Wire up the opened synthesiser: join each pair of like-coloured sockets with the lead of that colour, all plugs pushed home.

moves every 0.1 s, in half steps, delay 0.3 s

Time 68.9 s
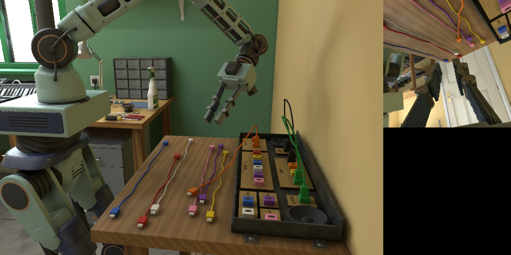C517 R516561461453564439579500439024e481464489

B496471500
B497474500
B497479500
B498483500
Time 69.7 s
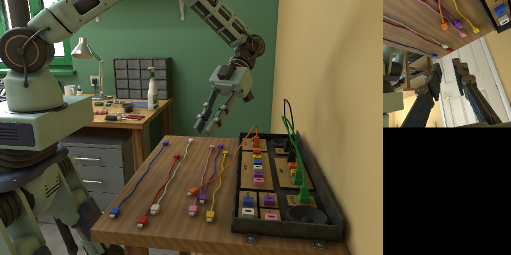C517 R510561438453564439579500439024e474464465

hold
hold
hold
R499532494
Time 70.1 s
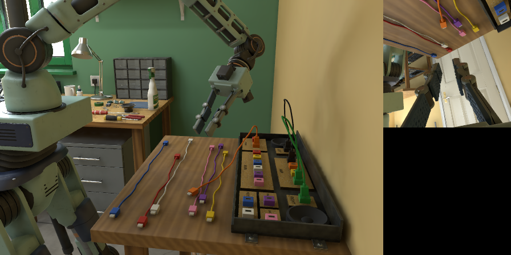C517 R509561437453564439579500439024e474464463

R498564488
R498582484
R498584484
R498578486
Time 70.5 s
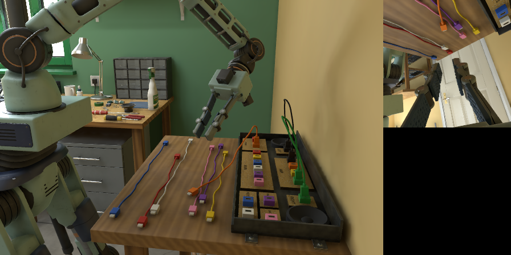C517 R509566436453564439579500439024e474465463

R498566488
R499538494
R500512498
hold
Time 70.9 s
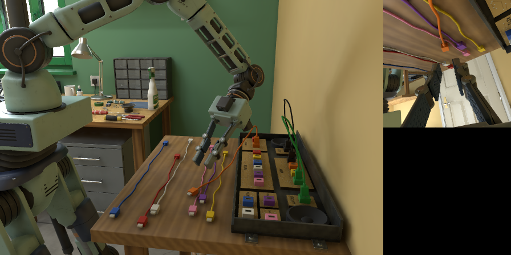C517 R509583433452563439579501439024e480475463

hold
R486506488
R477512475502502498500
R476516473502504498500
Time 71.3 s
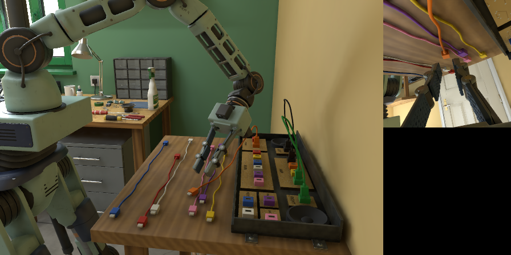C517 R509586432453564439579500439024e481478463

R481518478
R486522486500502500500
R493522491
R495522495
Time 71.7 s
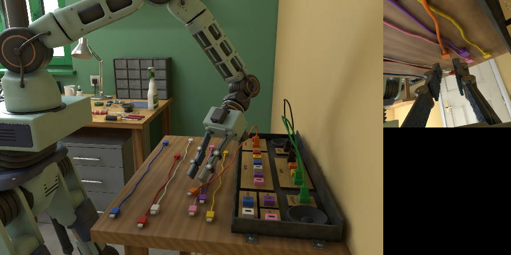C517 R504589428452564440578500438024e481476461

R498520498
R500514500
R500504500500500500476
R500504500
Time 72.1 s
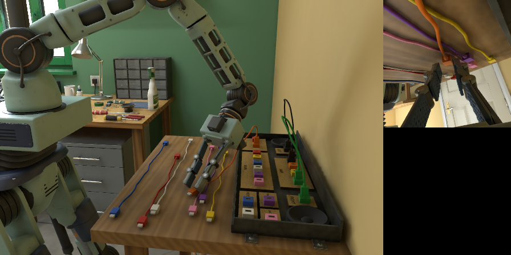C517 R502593426452564440578500437024e482478460

hold
hold
hold
hold
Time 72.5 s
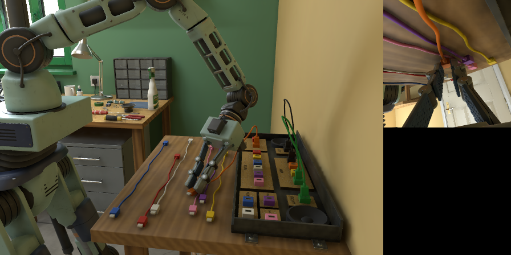C517 R503594426452564440578500437015e483479460

hold
hold
R500478502518498496500
R502452504535494492500
R511434505547492488500
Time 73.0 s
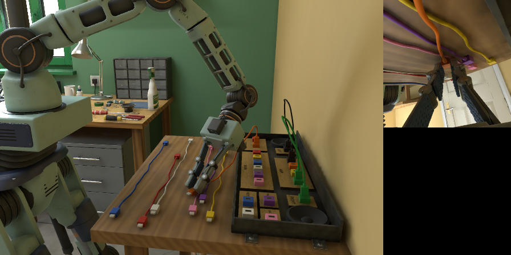C517 R503594426452564440578500437015e483479461

R522440513553492485500
R543458523557492485500
R558474529556490483500
R570486531554488481500
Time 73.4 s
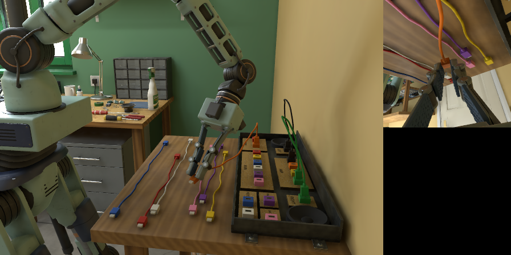C517 R504584427460581457581510443015e476464452

R575492535554488477500
R579494536553488475500
R577494537553488475500
R577494539553486473500
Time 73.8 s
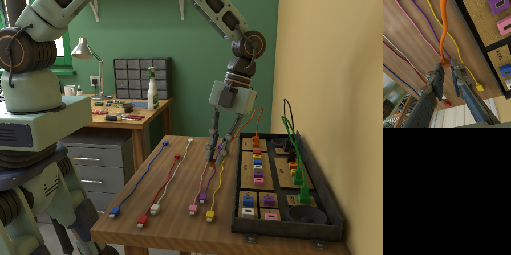C517 R517579433474596492587520456015e468455435

R577494537553488471500
R577492537553488469500
R579494534550490467500
R588500527545492470500
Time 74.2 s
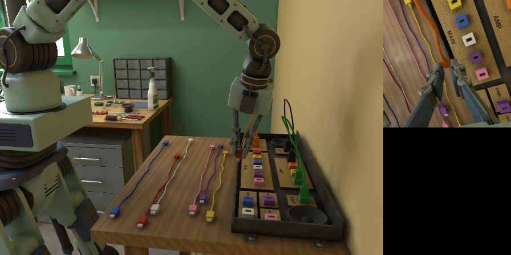C517 R534578442491596528595517472015e467460418

R593506518537494475500
R591516505522496485500
R582522496
R566520494
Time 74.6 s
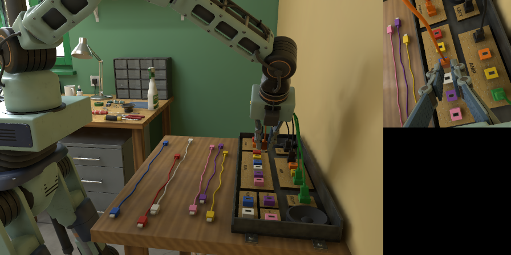C517 R552577448507581558599503483015e468475402

R550516494500502500500
R526508497
R508504499
hold
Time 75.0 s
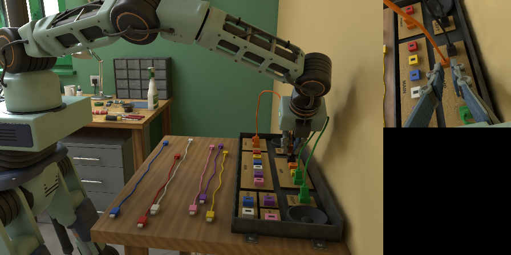C517 R568580447510577563599500485015e478495405

hold
hold
hold
hold
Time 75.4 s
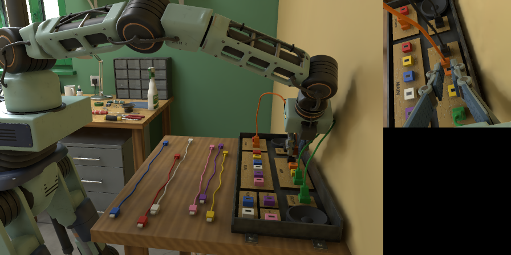C517 R570581447510577563599500484015e480499408

R500512500
R498522500502500500500
R498524500
R500518498
R500516500
R500516502
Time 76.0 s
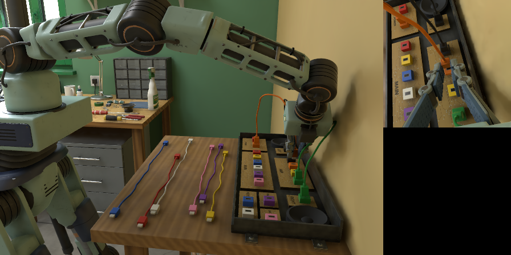C517 R570583447510576564599500484015e480500408

R500514500
R500516500
R500522500
R500526500
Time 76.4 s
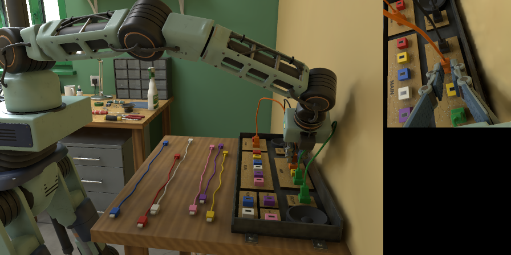C517 R570587447510576564599500484015e480503407

R500528502
R500532502
R500526500
hold
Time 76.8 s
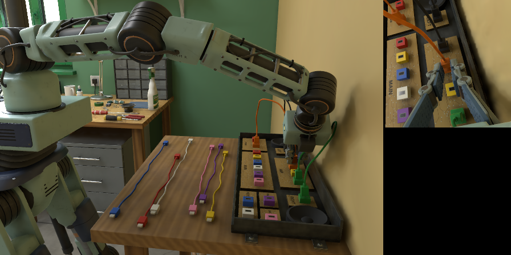C517 R570587447511575565599500484015e480505407

hold
R500520500
R500516500
R498510500
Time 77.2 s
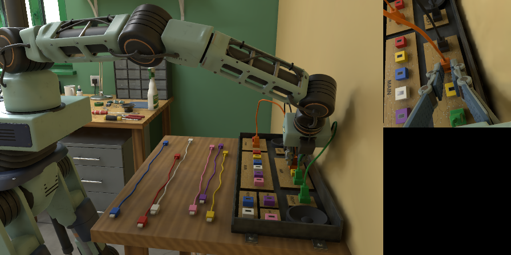C517 R570588447511575566599500484015e481506408

R498506500496500502510
R500506500498500502509
hold
R500500502
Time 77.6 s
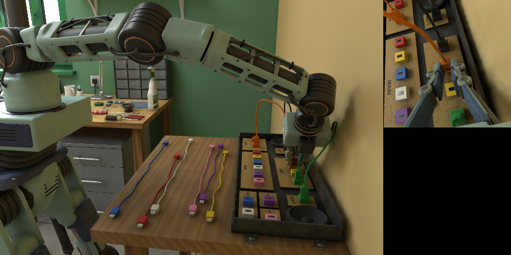C517 R570588447511575565599500484015e480505407

R498496500
R498482496498502496500
R497468490497504490500
R495458489498506486500
